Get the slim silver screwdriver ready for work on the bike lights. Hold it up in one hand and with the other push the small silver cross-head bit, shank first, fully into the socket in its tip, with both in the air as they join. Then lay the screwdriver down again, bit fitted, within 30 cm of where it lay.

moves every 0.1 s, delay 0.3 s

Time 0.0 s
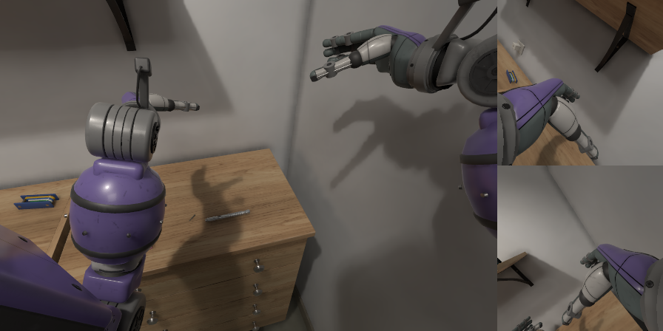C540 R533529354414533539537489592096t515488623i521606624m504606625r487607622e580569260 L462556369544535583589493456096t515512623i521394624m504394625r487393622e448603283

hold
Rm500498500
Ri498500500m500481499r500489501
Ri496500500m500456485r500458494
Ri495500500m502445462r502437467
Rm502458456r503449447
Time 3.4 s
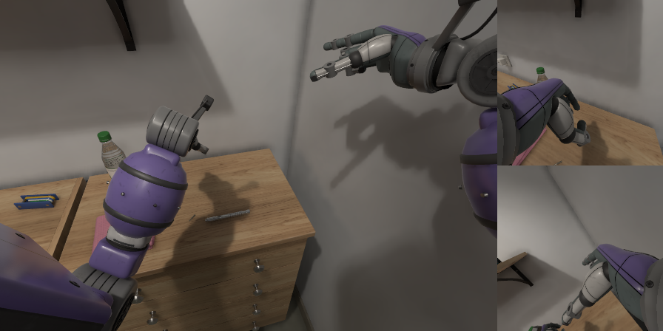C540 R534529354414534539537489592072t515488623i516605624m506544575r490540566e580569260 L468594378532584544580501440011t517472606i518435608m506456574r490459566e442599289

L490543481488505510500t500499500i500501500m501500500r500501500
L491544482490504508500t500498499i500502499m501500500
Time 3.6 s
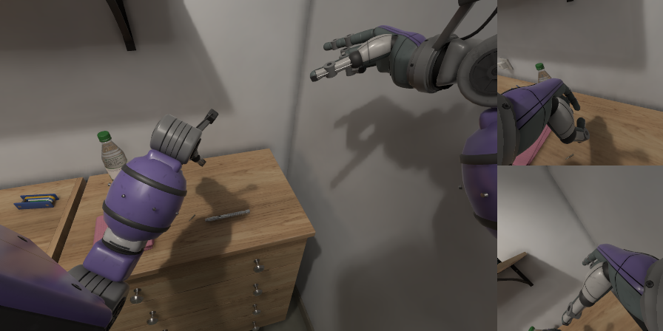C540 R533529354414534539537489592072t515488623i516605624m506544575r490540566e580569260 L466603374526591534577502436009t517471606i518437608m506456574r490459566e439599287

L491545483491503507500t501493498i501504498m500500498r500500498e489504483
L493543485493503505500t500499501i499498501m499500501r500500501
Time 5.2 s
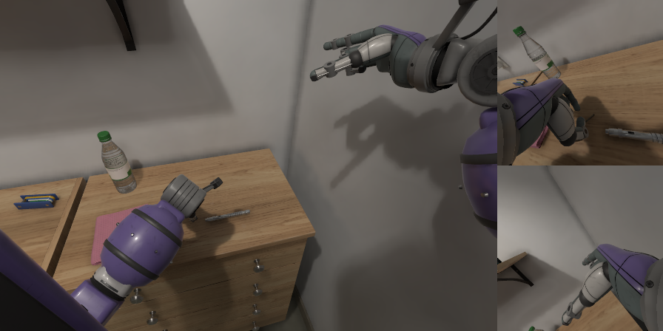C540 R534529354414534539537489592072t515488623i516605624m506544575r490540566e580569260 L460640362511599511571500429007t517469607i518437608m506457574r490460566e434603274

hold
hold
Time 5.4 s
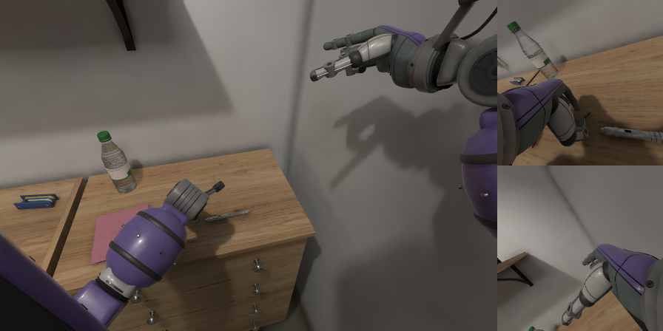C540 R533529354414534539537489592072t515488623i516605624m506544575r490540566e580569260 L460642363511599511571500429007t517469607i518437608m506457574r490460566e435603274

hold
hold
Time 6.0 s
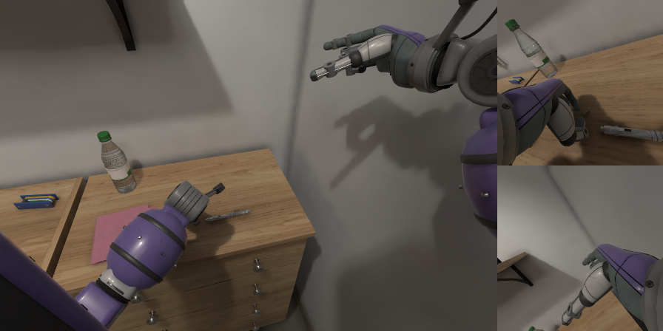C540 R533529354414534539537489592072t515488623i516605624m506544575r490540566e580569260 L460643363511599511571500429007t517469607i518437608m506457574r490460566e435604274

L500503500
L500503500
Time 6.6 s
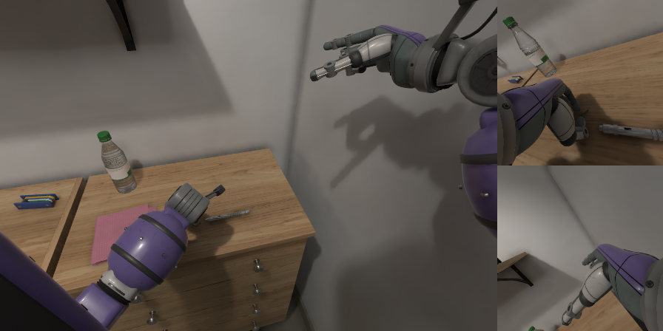C540 R533529354414534539537489592072t515488623i516605624m506544575r490540566e580569260 L460645363511599511571500429007t517469607i518437608m506457574r490460566e435604273

L500503500
L500502500
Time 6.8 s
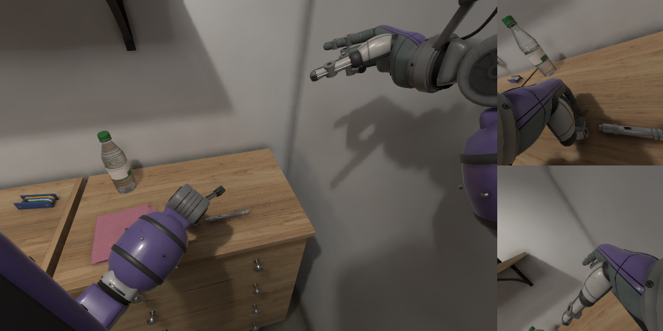C540 R533529354414534539537489592072t515488623i516605624m506544575r490540566e580569260 L460646363511599511571500429007t517469607i518437608m506457574r490460566e435604273

L500503500
L500503500
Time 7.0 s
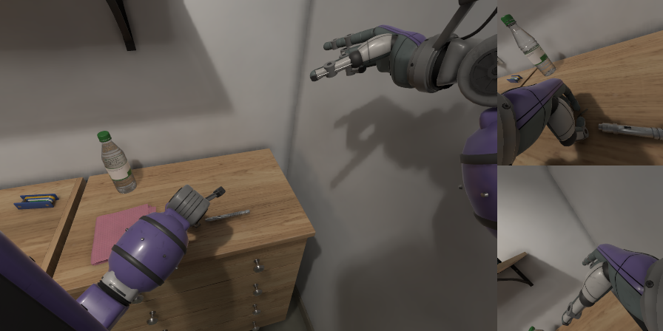C540 R533529354414534539537489592072t515488623i516605624m506544575r490540566e580569260 L460646363511599511571500429007t517469607i518437608m506457574r490460566e436604273

L500500500
hold
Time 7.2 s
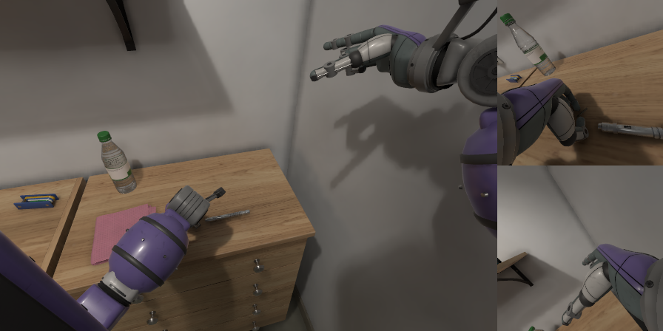C540 R533529354414534539537489592072t515488623i516605624m506544575r490540566e580569260 L460647363511599511571500429007t517469607i518437608m506457574r490460566e436604273

hold
hold
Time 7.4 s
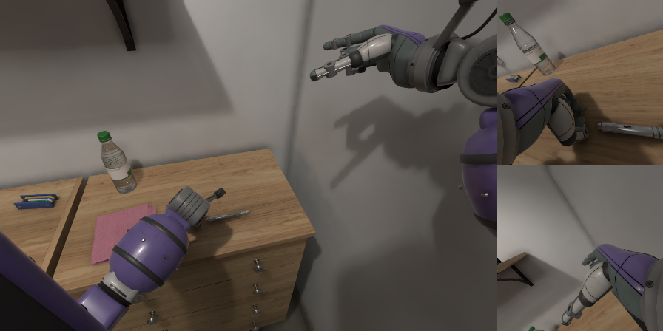C540 R533529354414534539537489592072t515488623i516605624m506544575r490540566e580569260 L460647363511599511571500429007t517469606i518437608m506457574r490460566e436604273

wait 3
L499500501
L497501502i500501500
L496501502t500495500i500505500
hold
Li501505500
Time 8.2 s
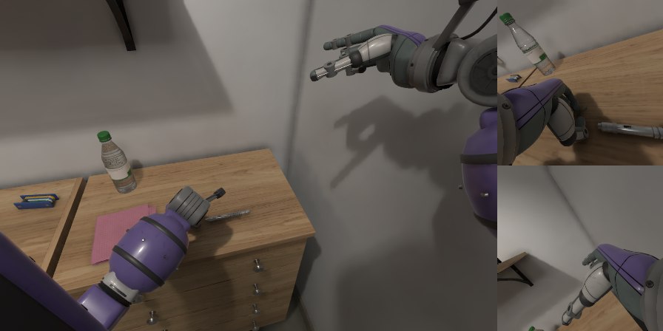C540 R533529354414534539537489592072t515488623i516605624m506544575r490540566e580569260 L460647363511599511571500429007t517469606i518437608m506457574r490460566e436604273

Li501505500
Li501505500
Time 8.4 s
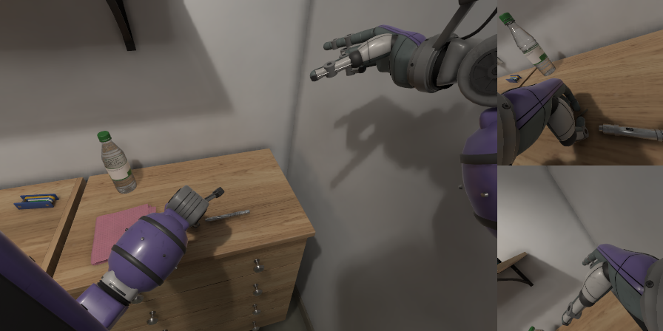C540 R533529354414534539537489592072t515488623i516605624m506544575r490540566e580569260 L459647363511599511571500429003t517466606i518440608m506457574r490460566e435604273

Lt500499500i500505500
Lt500498500i500505500
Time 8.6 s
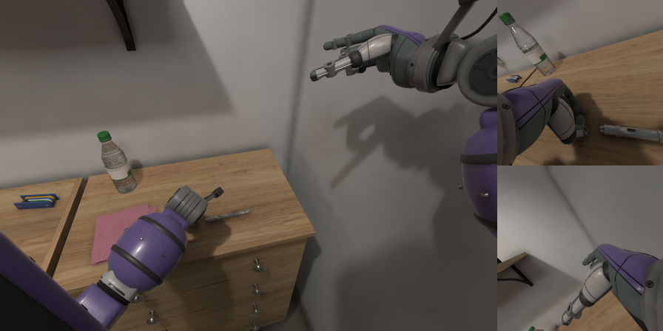C540 R534529354414534539537489592072t515488623i516605624m506544575r490540566e580569260 L459647363511599511571500429000t517464606i518442608m506457574r490460566e435604273

Lt500497500i500503500
Lt500496500
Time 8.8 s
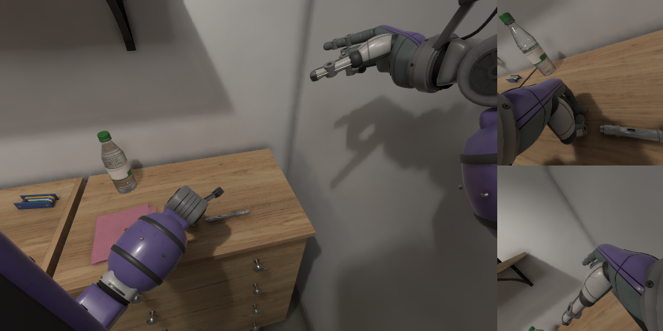C540 R533529354414534539537489592072t515488623i516605624m506544575r490540566e580569260 L459647363511599511571500429000t517463606i519445608m506457574r490460566e435604273

Lt500496500
Lt500500499i500502499r500500499
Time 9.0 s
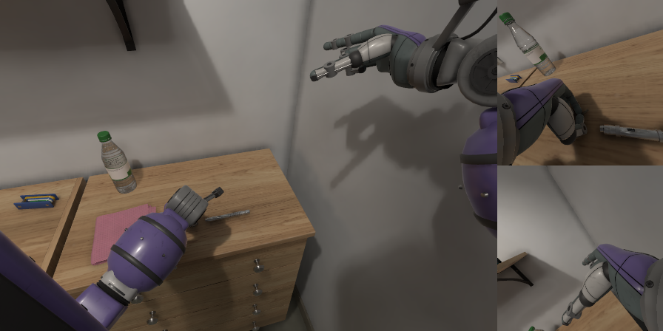C540 R533529354414534539537489592072t515488623i516605624m506544575r490540566e580569260 L459647363511599511571500429000t517462606i519448608m506457574r490460566e435604273

Lt501498498i501505497m500500497r500500497
hold
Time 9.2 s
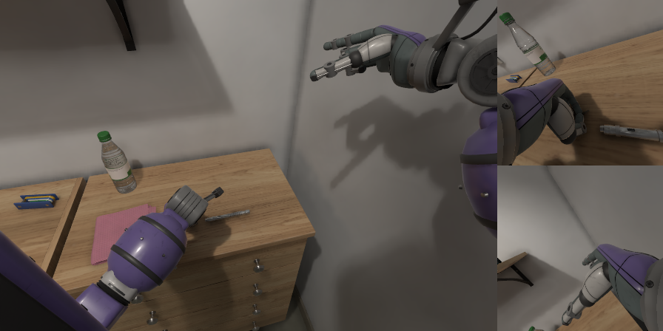C540 R533529354414534539537489592072t515488623i516605624m506544575r490540566e580569260 L459647363511599511571500429000t517461606i519448608m506457574r490460566e435604273

Lt501497498m500500497r500500497
Lm500500497r500500497
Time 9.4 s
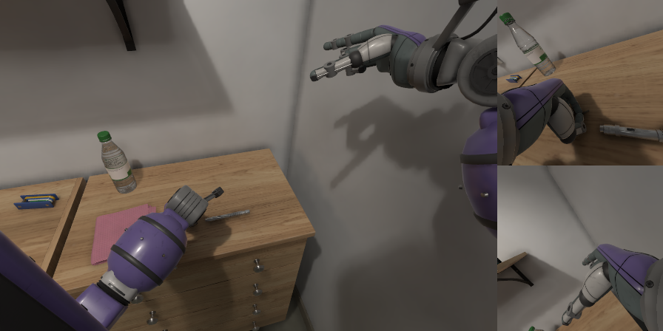C540 R533529354414534539537489592072t515488623i516605624m506544575r490540566e580569260 L459647363511599511571500429000t517461606i519448608m506457574r490460566e435604273

Lt500497499m500500497
Lt500498499i501502499m500500497r500499497
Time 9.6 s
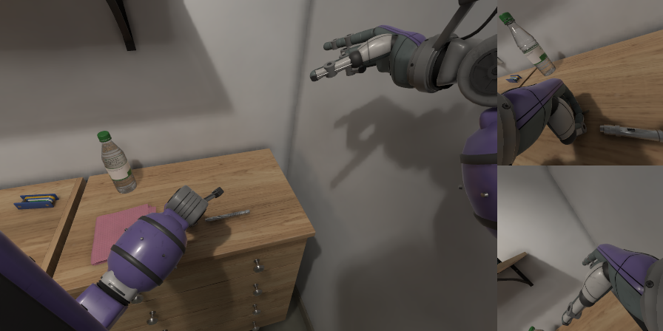C540 R533529354414534539537489592072t515488623i516605624m506544575r490540566e580569260 L459647363511599511571500429000t518461606i519449608m506457572r490460564e435604273

hold
Li500502499r500499499
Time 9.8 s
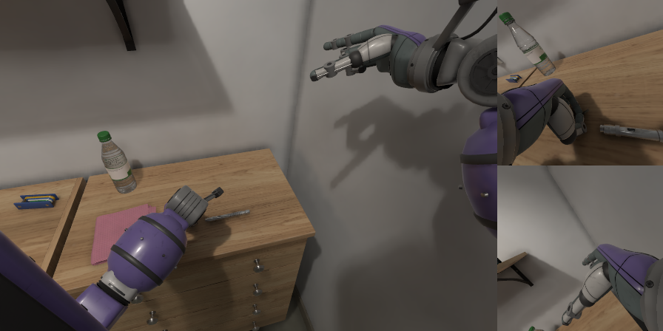C540 R533529354414534539537489592072t515488623i516605624m506544575r490540566e580569260 L459647363511599511571500429000t518461606i519449608m506457570r490460562e435604273

R489508505500499497500t500506501i500495501e502496501 L500498500
R473520514501497494500t500511501i500489501e504489504 L500495500
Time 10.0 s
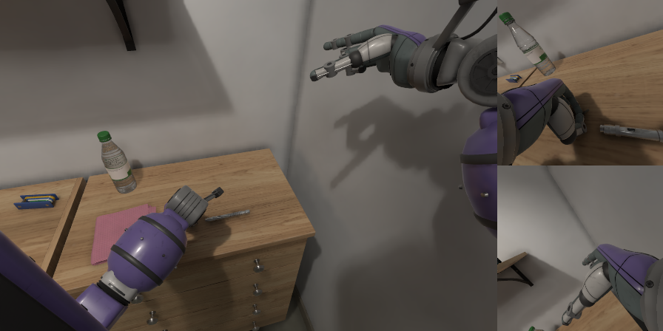C540 R533529354414534539537489592072t515488623i516605624m506544575r490540566e580569260 L459647363511599511571500429000t518461606i520449608m506457568r490459560e435604273

R462529520501495491500t500511501i500489501e503483507 L500492500
R460532521501495490500t500511500i499488496e495485512 L500489500
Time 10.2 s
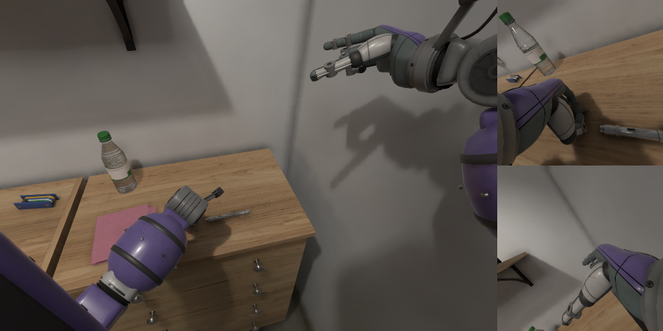C540 R533529354414534539537489592072t515488623i516605624m506544575r490540566e581568260 L459647363511599511571500429000t518461606i519449608m506457568r490459560e435604273

R462531520501495490500t500510494i499487487 L499484501500501500500
R461533519501495490500t500512486i501486483 L497480501501503500500
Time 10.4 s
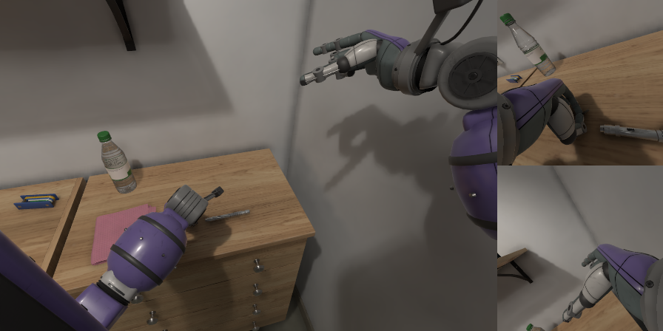C540 R526535358415539536534486593060t515496624i516597625m506544575r490540566e581564261 L459646363511599511571500429000t518461606i519449608m506457568r490459560e435604273

R462534517501495489500t500511483i501489487 L494471502502505500500
R463538514501494487500t501509487i502490494e482488513 L492462501503507500500
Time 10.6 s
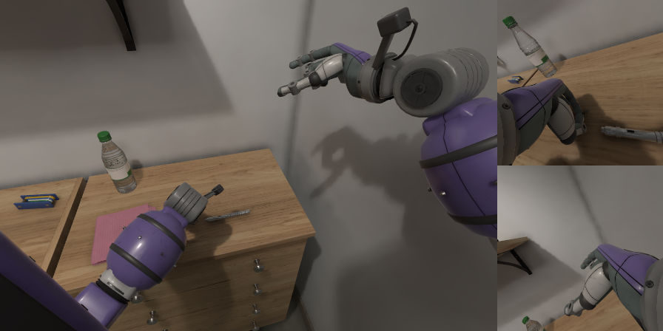C540 R518542362417545533529483594049t515502624i515589623m506544575r490540566e578563265 L459643363511599511571500429000t518461606i519449608m506457568r490459560e434604274

R467541511501494485500t501511494i501490499e489478513 L490455503504510501500
R473543508501494483500t501511498i501495500e491475512 L488455503505513501500
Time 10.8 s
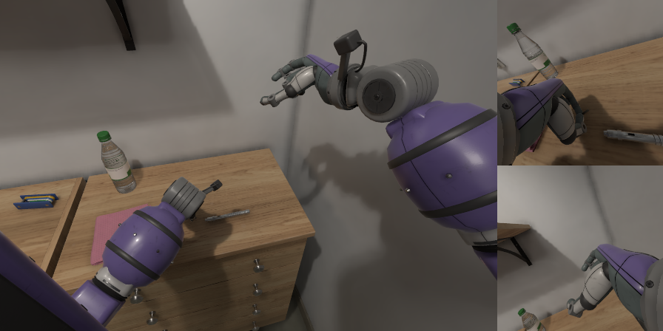C540 R510547364419551531524481595036t516511616i516579611m506544575r490540566e573560265 L459636362511599512568501427000t518461606i519449608m506457568r490459560e433600272

R478545504501494482500t500505500i500496500e490476511 L485458504506514501500
R482544501501494482500t500501500i500498500e488477510 L484460504506514501500
